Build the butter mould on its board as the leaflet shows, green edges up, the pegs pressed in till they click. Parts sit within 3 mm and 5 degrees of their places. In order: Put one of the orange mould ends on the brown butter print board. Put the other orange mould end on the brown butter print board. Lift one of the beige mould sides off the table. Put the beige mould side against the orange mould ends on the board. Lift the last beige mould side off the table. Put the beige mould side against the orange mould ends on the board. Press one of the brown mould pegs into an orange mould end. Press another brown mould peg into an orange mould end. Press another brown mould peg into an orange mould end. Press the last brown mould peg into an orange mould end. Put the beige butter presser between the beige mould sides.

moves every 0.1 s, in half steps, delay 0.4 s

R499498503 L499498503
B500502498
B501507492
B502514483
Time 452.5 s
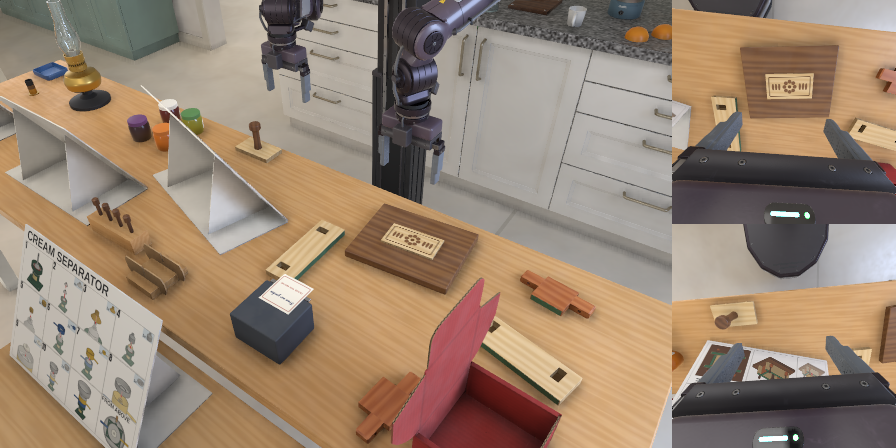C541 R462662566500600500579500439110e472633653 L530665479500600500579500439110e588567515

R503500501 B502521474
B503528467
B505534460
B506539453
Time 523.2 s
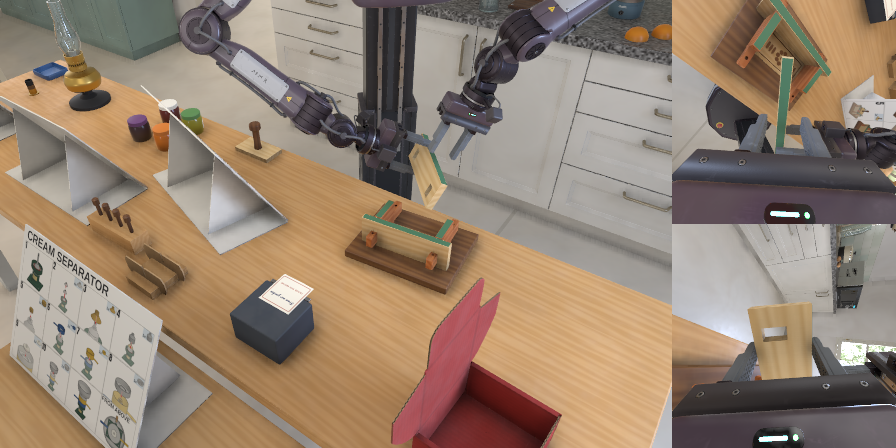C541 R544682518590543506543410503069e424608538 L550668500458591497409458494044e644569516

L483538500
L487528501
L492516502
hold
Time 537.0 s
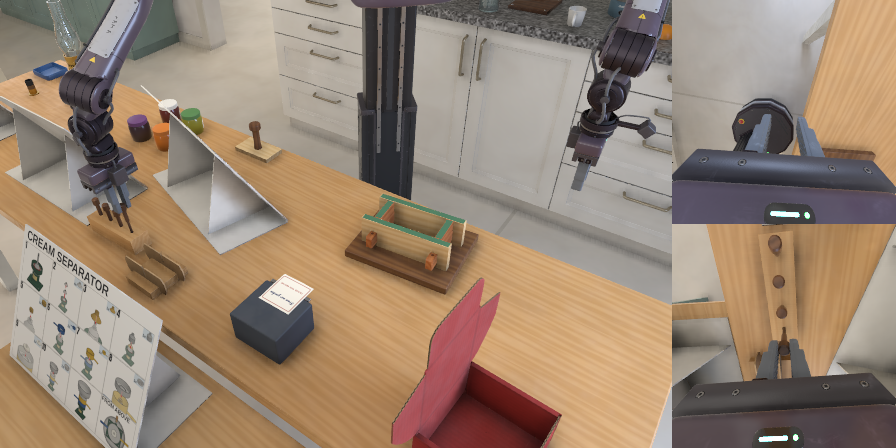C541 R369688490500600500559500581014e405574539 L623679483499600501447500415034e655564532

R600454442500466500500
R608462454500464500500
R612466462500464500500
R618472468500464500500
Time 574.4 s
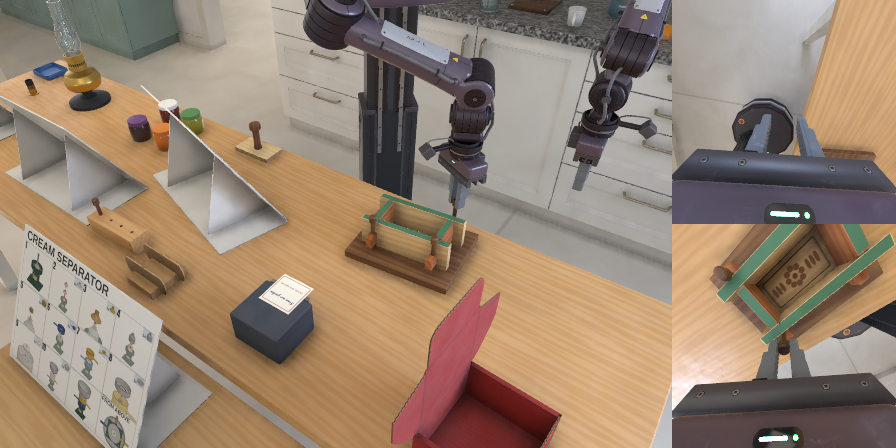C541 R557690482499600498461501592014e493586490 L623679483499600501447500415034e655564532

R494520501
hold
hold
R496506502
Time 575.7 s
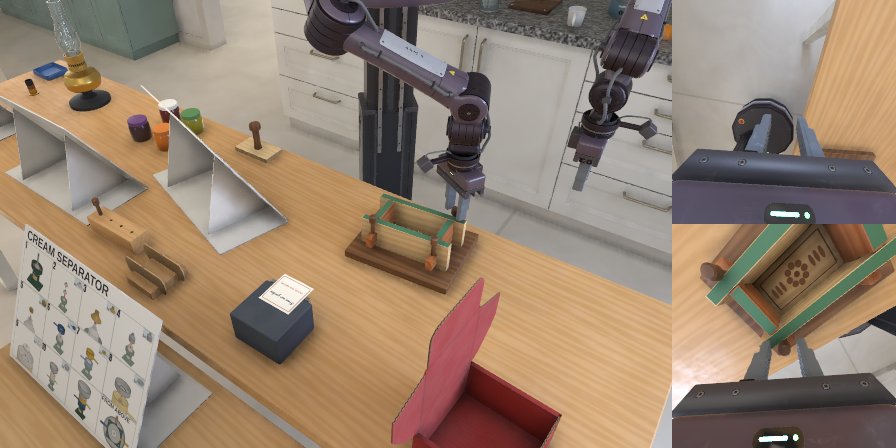C541 R557695481500600500461500592040e493589492 L623679483499600501447500415034e655564532

R469448489500496500500e467464478
R441438477500490500500e440452471
R412440465500486500500e419452474
R395448459500484500500e406454482
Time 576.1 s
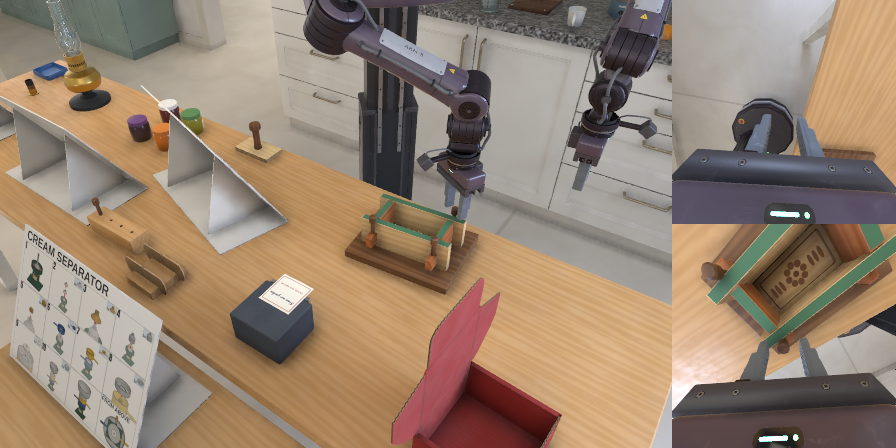C541 R558694482500600500461500592040e493588491 L623679483499600501447500415034e655564532

R387454460500482500500e402454492
R384456465500480500500e401454501
R381460473500480500500e401458511
R379464479502480501500e402460521
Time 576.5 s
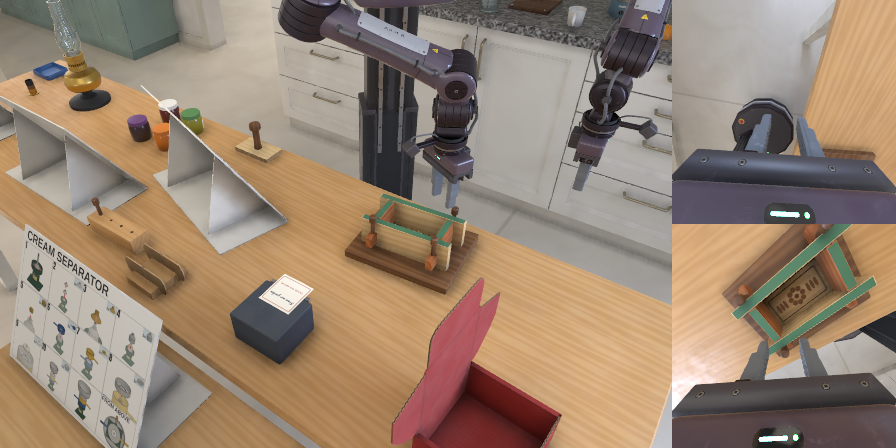C541 R546681477500600500455500589040e480579486 L623679483499600501447500415034e655564532

R379466483500478500500e409462528
R376470487500478500500
R375472488500478500500
R374472490500476500500
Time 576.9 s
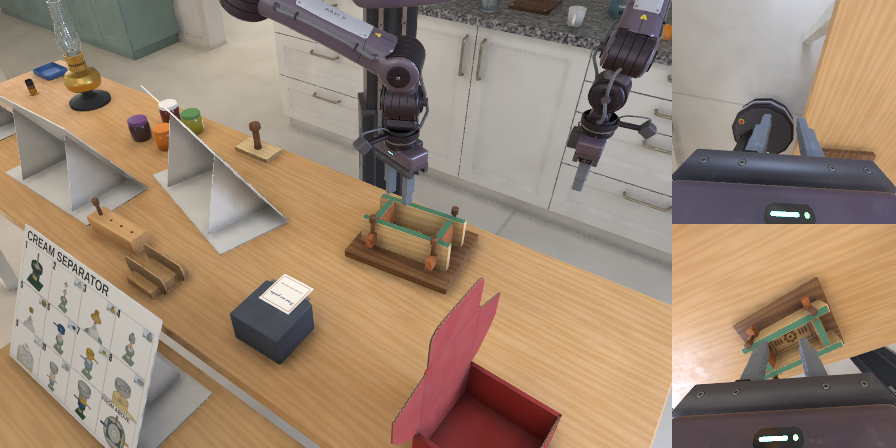C541 R517671468501600500441501581040e451567487 L623679483499600501447500415034e655564532

R375474496500476500500
R375476500501476503500e434474559
R374478502501476503500e439476562
R374478502500476500500e446486565
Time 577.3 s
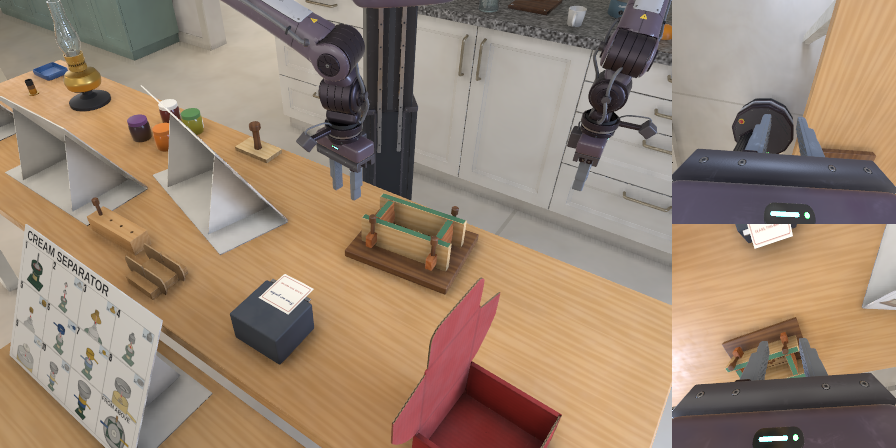C541 R494665465501600500429501571040e435561495 L623679483499600501447500415034e655564532

R374480504500476500500e451492566
R375482507500476500500e458496566
R374484512499476502500e465498563
R375484514499474502500
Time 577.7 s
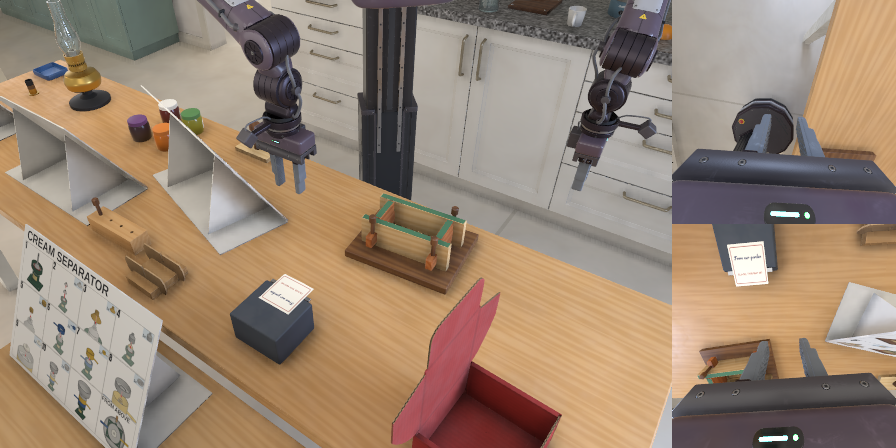C541 R466660464500600500418500557040e418555510 L623679483499600501447500415034e655564532

R373484516500474500500
R374488519502474501500
R377490521501474503500
R378492524499474502500
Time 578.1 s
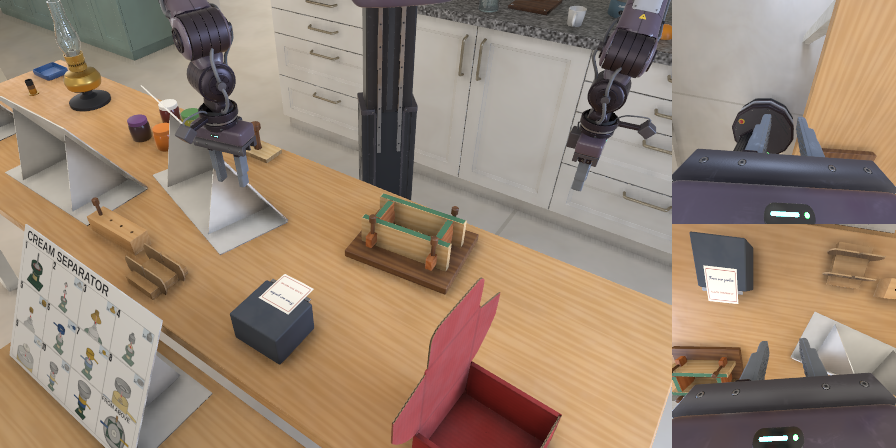C541 R438656465501600500409501541040e408554526 L623679483499600501447500415034e655564532

R377494528499474502500
R378496534500474500500
R381500538500474500500
R383502542499474502500
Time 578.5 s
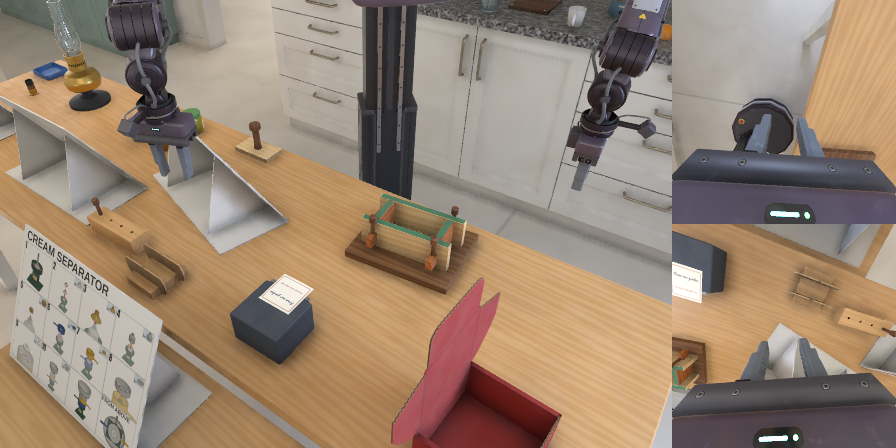C541 R410653469501600500403501522040e404556537 L623679483499600501447500415034e655563532

R387508549499474502500
R392514560499474502500
R399526567501476503500
R412538571501478503500
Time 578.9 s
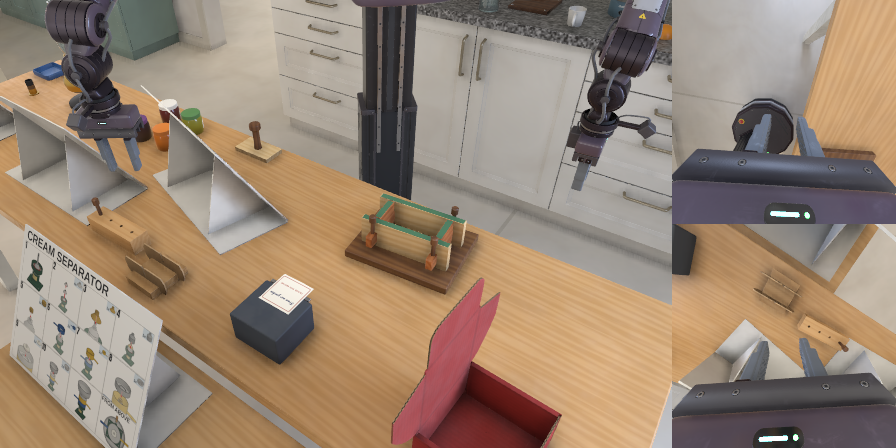C541 R383653476501600500400501503040e402558542 L623679483499600501447500415034e655563532

R440560554499484502500
R464580531499492502500
R485590519500496500500
R494588520
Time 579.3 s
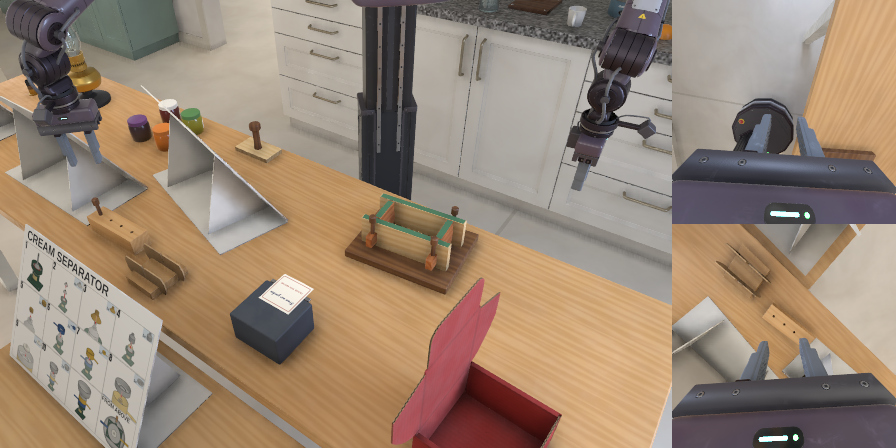C541 R358657488501600500401501484040e403559541 L623679483499600501447500415034e655563532

R491570535
R484550549
R484536549
R490524537499500502500
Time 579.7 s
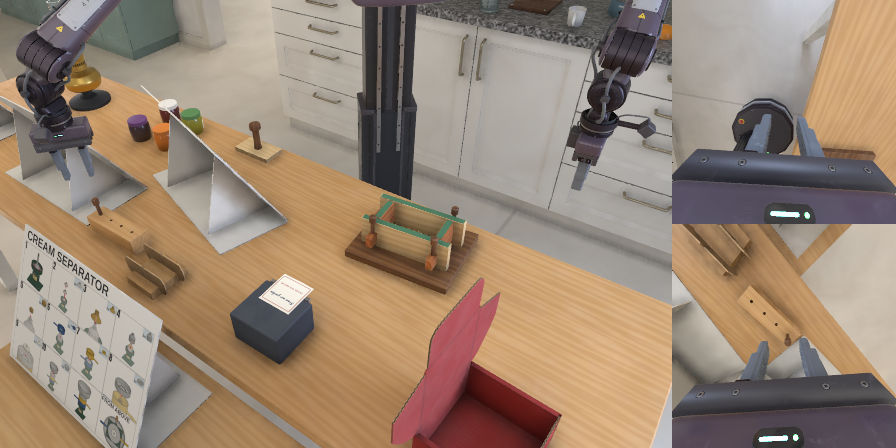C541 R348674497501600500403501476040e405566533 L623679483499600501447500415034e655563532

R497510519
R501502506
hold
hold
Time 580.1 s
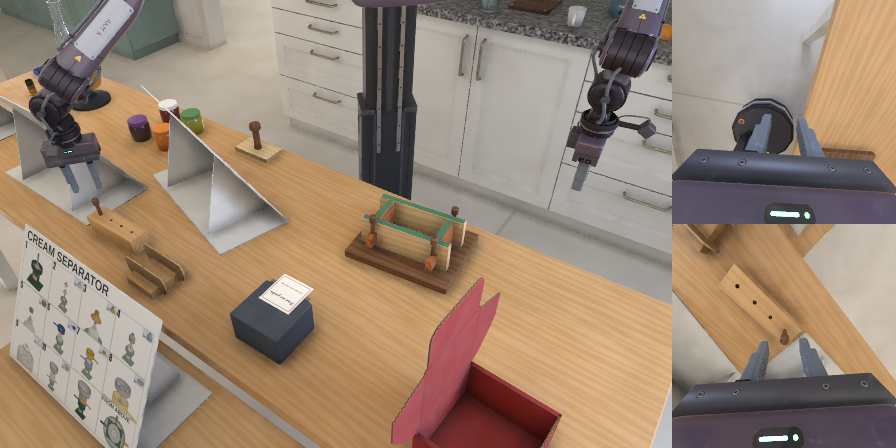C541 R345687505501600500403501476040e407575534 L623679483499600501447500415034e655563532

hold
hold
hold
hold
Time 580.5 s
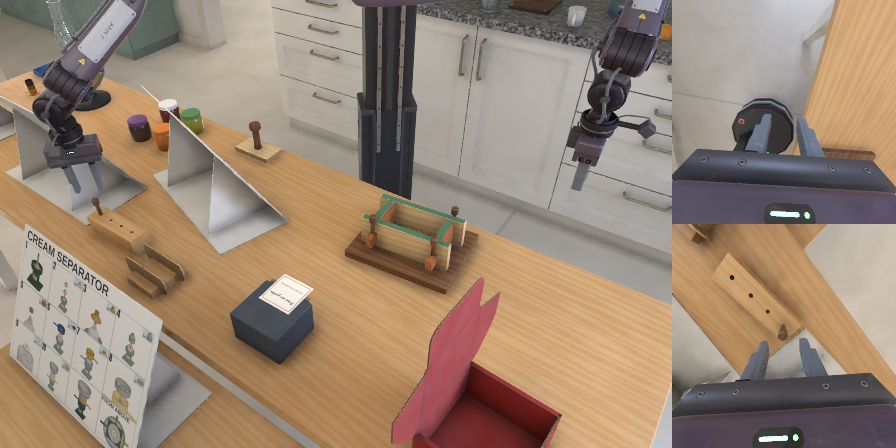C541 R344688507500600500403500476040e407576534 L623679483499600501447500415034e655563532

R506496502
hold
R505496503
hold
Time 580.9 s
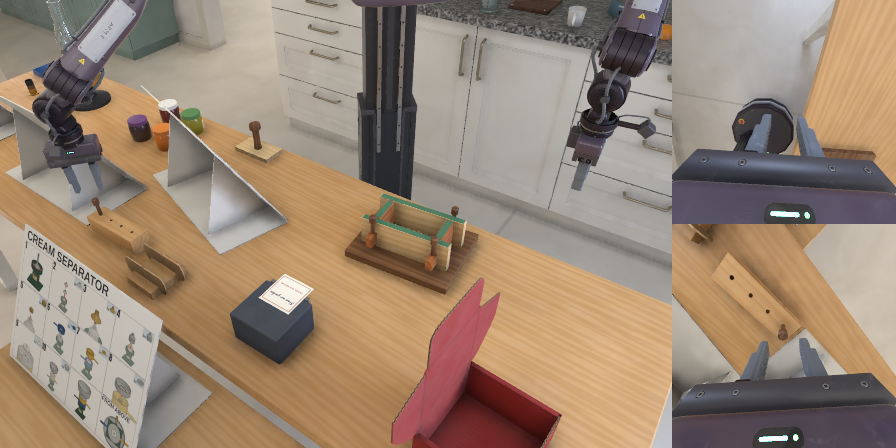C541 R344688508500600500403500476040e407576534 L623679483499600501447500415034e655563532

hold
R502508501
R503522499
R503534499
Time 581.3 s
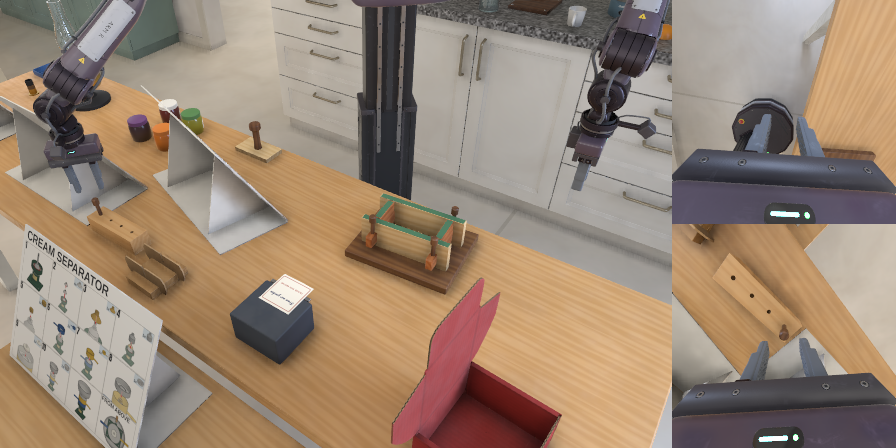C541 R345688508500600500403500476040e407575535 L623679483499600501447500415034e655563532

R502538501
R502534501
R503526502
R505514503
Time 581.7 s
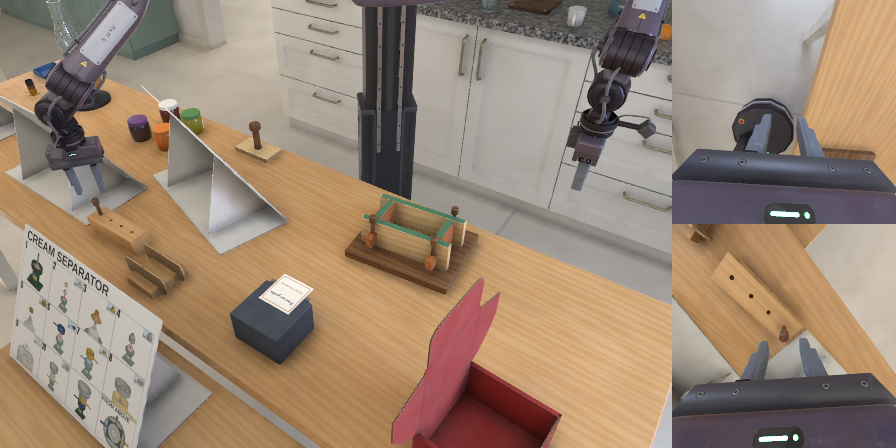C541 R344691507500600500403500476040e408578534 L623679483499600501447500415034e655563532

hold
R502496504
R502496504500500500460
hold
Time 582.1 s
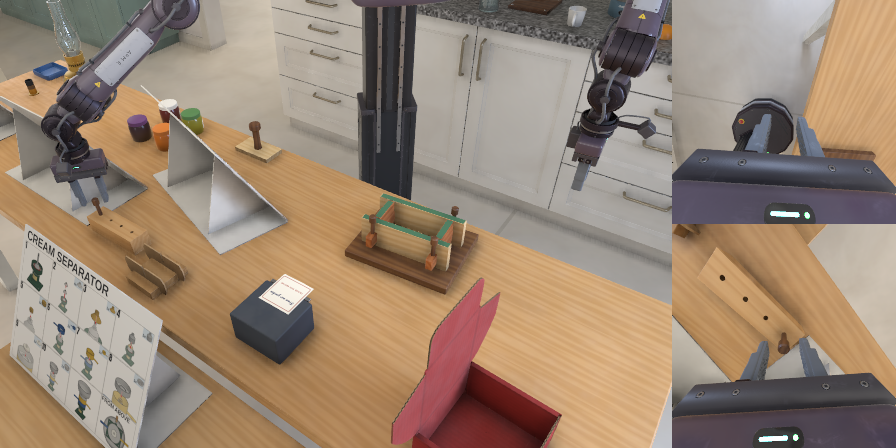C541 R345698507501600500403501476040e414592533 L623679483499600501447500415034e655563532

hold
hold
hold
hold
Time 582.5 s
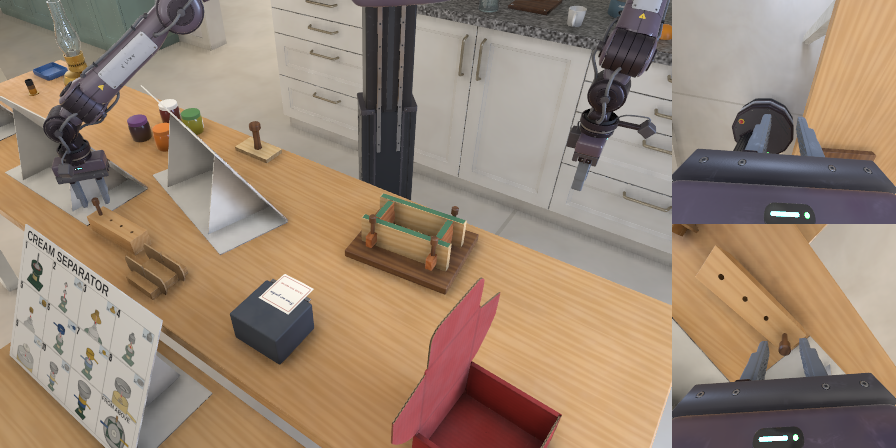C541 R345699507500600500403501476040e415593533 L623679483499600501447500415034e655563532

hold
hold
hold
hold
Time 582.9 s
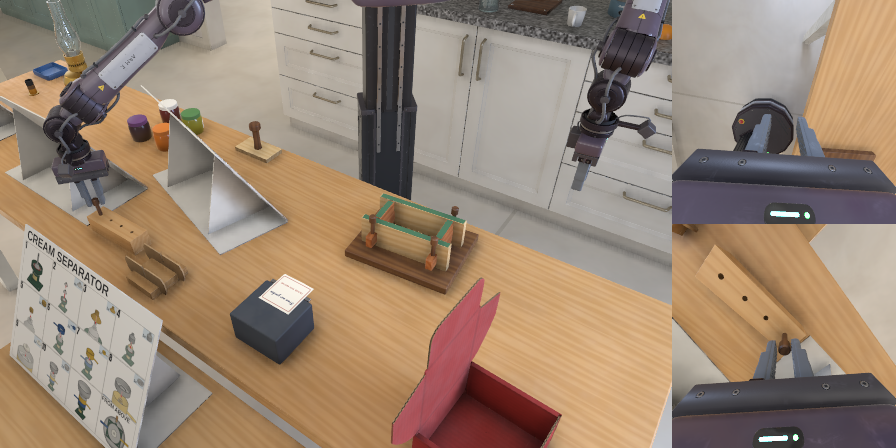C541 R345699508501600500403501476015e415594533 L623679483499600501447500415034e655563532

R502480501
R502462501
R502444504
R506434502
R513436485
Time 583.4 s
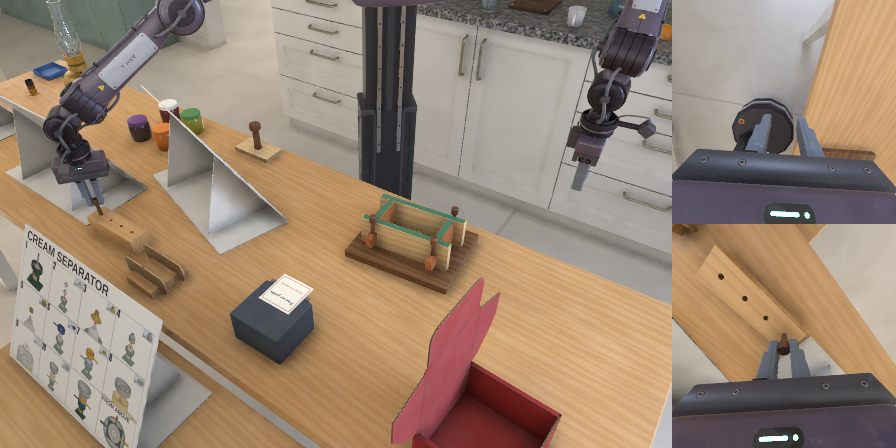C541 R345699508501600500403501476014e415594533 L623679483499600501447500415034e655563532

R521444466
R524446454
R524442454
R515426471
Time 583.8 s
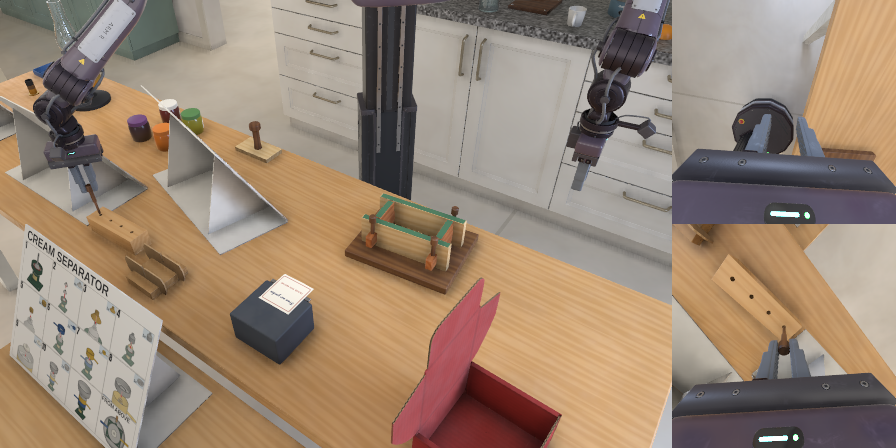C541 R345687507500600500403500476014e407576535 L623679483499600501447500415034e655563532

R509410487
R518406488
R533410476
R559426455
